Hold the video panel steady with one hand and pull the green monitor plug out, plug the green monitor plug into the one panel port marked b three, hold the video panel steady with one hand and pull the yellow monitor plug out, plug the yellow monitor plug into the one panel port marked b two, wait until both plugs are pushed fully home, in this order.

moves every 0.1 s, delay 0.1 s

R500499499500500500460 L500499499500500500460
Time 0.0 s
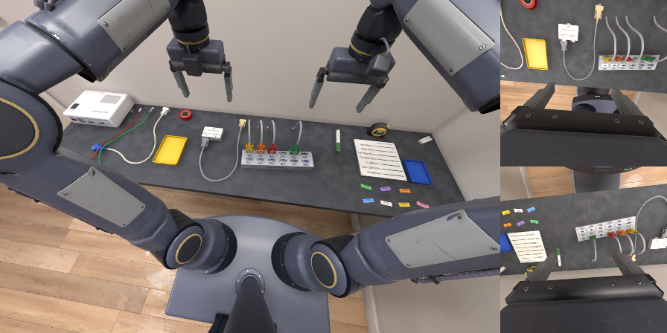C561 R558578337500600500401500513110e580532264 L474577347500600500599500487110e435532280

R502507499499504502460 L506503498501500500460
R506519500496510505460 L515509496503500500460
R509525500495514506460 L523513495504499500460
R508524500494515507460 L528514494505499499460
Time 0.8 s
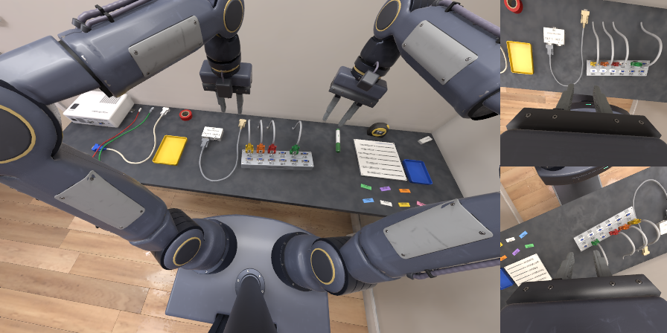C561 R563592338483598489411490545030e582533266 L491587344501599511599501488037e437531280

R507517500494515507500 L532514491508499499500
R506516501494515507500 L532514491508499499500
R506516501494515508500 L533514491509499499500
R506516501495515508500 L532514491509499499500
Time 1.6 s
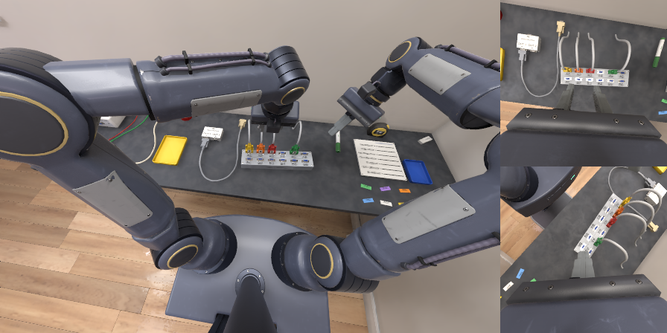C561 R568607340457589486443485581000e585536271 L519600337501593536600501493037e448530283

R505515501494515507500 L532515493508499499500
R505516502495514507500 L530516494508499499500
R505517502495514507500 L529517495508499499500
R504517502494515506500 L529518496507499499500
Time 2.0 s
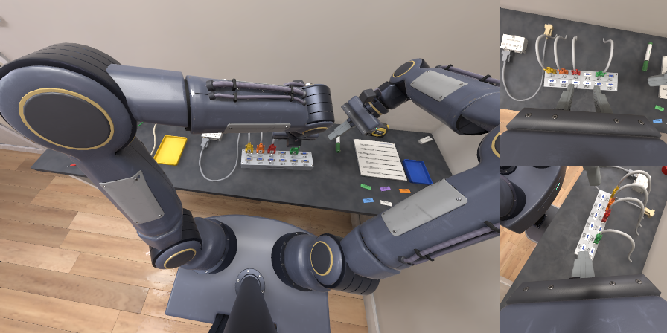C561 R571614341445583489464488592000e588538274 L533607335502588547600501495037e459531286

R505519502494516506500 L529521498507499499500
R504520502494515507500 L526523500506499499500
R502521502495514507500 L520522503505500499500
R501524503495515507500 L514520506504500499500
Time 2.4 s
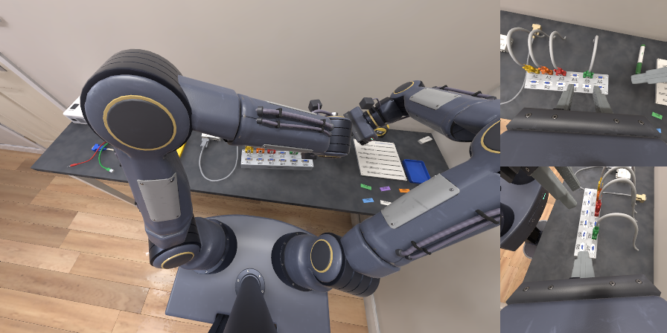C561 R573623342435576496486494599000e590541278 L545616335502584555600500496037e473533288

R499526502495513506500 L508518508
R496524501497508504500 L504515508
R495518501499504502500 L501510506
R496507500500502500500 L500504502
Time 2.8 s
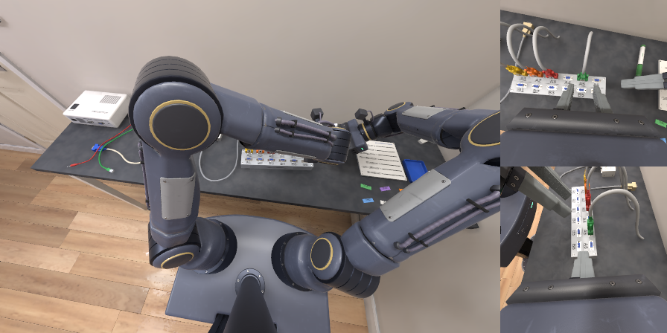C561 R572633343429571502503500600000e593544282 L549624338502582557600500497037e481536290

R498500499
hold
hold
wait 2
R498498499 L498499498
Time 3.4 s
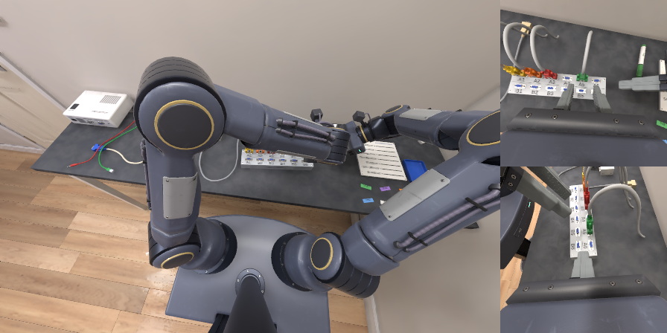C561 R572634343429571503504500600000e594545283 L549624339502582557600500496037e481537290

hold
hold
hold
R491510500 L499505504
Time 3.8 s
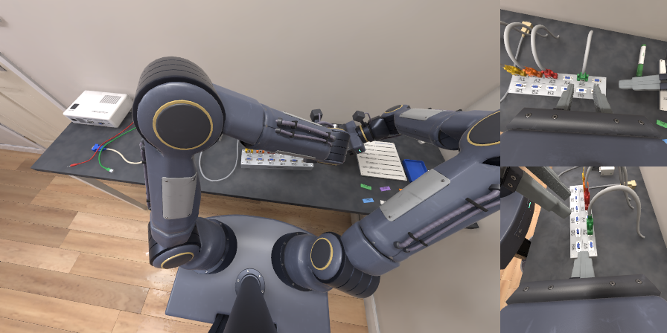C561 R572634343429571503504500600000e593544282 L549624338502582557600500496037e481536290

R483520501500499500500 L500511509
R481523502 L500516513
R485519501 L500518513501499500500
R490514500500500500500 L500516512
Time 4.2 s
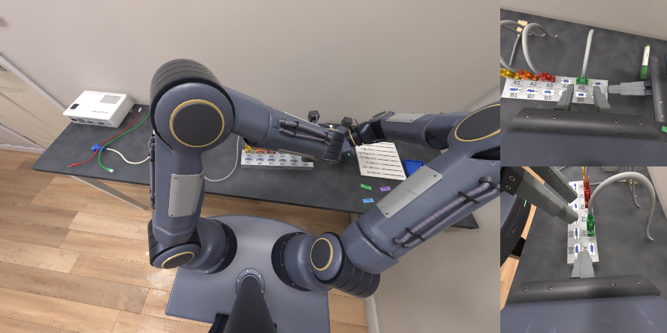C561 R566642344429571502503500600000e593547286 L549630343502582557600500497037e484538292

R494511499 L500515510
R496508499 L500513509
R498506500 L499510507
R499504500 L499508505
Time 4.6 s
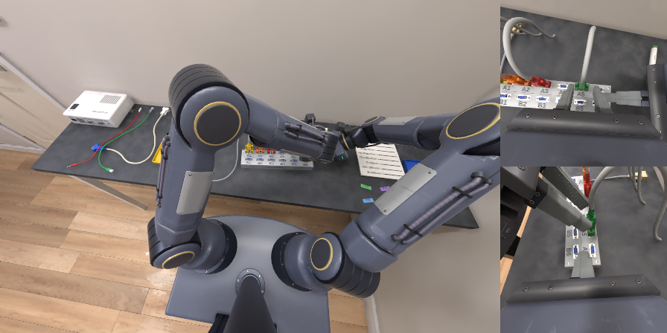C561 R563647344429570502503500600000e594549289 L549636347501582558600500497037e488541295

R499502499 L499507504
R499502499 L499505504
R499502499 L499504503
R499502500 L499504502
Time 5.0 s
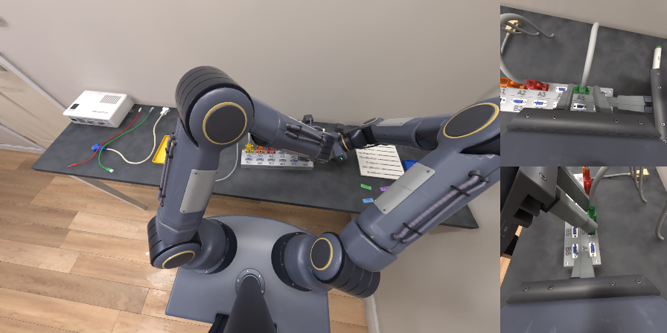C561 R563648344429570502503500600000e594549290 L549639350502582558600500497037e490543296

R499504500 L500503502
R499507500 L500502502
R499509500 L499502501
R499512500
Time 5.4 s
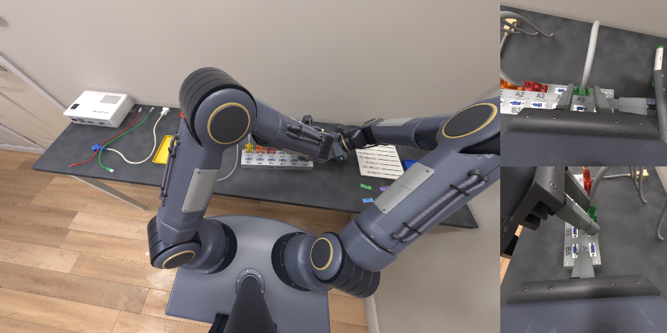C561 R564648344429570502503500600000e595550291 L549641351501582558600500497037e491544298

R499514499
L500499500
hold
hold
hold
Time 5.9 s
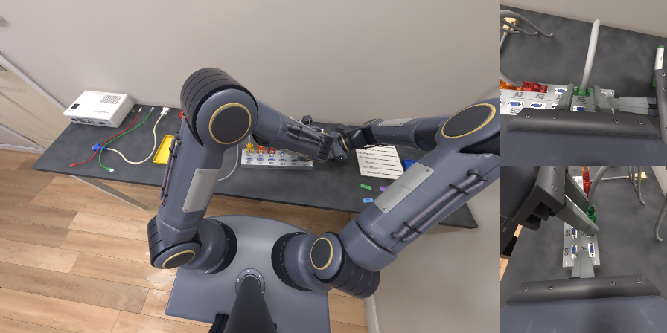C561 R564648345427569502503499600000e595551292 L549641351502582558600500497037e491544298

hold
hold
L500499501
hold
hold
hold
L500499500500500500463
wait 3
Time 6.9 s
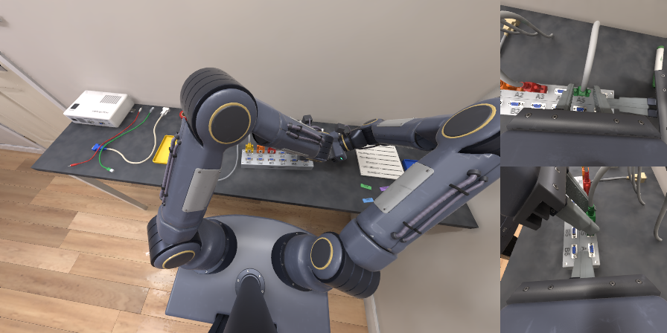C561 R564648345427569503503499600000e595551291 L550641351501582558600500497037e491544298

hold
hold
L501499500
L501497500
L501494500
